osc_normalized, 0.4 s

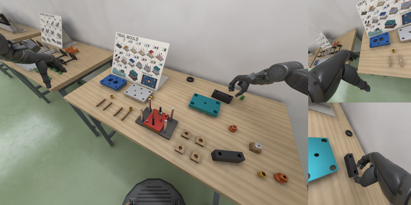R 557 -450 97, 0 0 -100, 99 15 0, 29, tips 15 25 124, 24 69 125, 6 69 126, -10 40 66, -21 39 60. L 518 439 224, 0 0 -100, -100 -1 0, 96, tips 15 12 123, 21 -106 124, 4 -106 125, -13 -107 122, -28 -104 102. Base. Head 0 46. Camera 91 0 527, 67 0 -74, 0 -100 0

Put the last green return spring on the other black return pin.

[0.107, -0.316, -0.078, 0.000, 0.003, -0.113, 0.25, 0.000, -0.012, 0.000, -0.003, 0.012, 0.000, 0.000, 0.012, 0.000, 0.000, 0.000, 0.000, 0.000, 0.000, 0.000, -0.004, 0.001, 0.001, 0.000, 0.000, 0.000, -1.00, 0.000, 0.000, 0.000, 0.000, 0.000, 0.000, 0.000, 0.000, 0.000, 0.000, 0.000, 0.000, 0.000, 0.000, 0.000, 0.000, 0.000, 0.000, 0.000, 0.000]
